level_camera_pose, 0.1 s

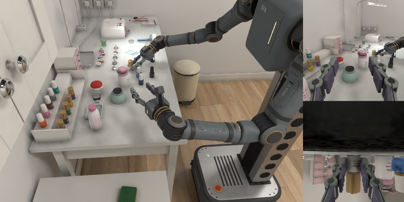R -108 724 1146, -73 41 -55, 60 0 -80, 24. L -34 539 688, -49 -1 87, 87 0 49, 56. Camera 746, 1 66 75, 100 -1 0
R473681537427541445560500420024 L491635422451499587587500549056

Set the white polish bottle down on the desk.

R473681537427541445560500420048 L491635422451499587587499549056
